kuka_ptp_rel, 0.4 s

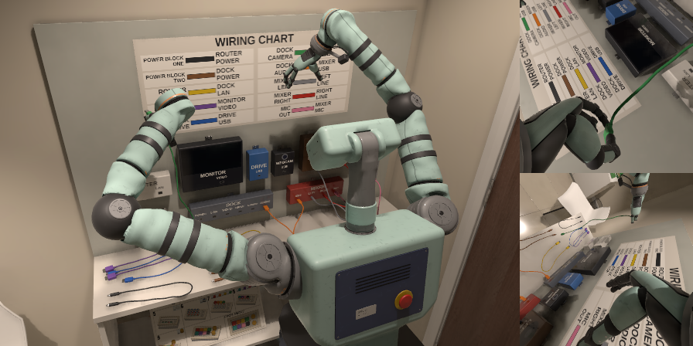R joints 141 44 -68 49 144 -117 -1, 534 -80 606, 44 -29 -85, 27 94 -19, 81, tips 13 -10 103, 18 89 104, 3 90 105. L joints 144 99 -95 108 93 -75 -5, 534 384 551, 65 66 -37, -71 70 0, 5, tips 14 -26 91, 17 -50 92, 5 -38 53. Torso joints 204. Base. Camera -505 451 921, 82 -31 -48, -35 -94 1

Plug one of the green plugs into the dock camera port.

R: PTP_REL {A1 0.01, A2 -0.05, A3 -0.01, A4 -0.04, A5 -0.01, A6 0.00, A7 0.00}
L: PTP_REL {A1 -0.07, A2 0.03, A3 0.00, A4 -0.14, A5 -0.01, A6 0.14, A7 -0.19}
L: GRIP(0.0)
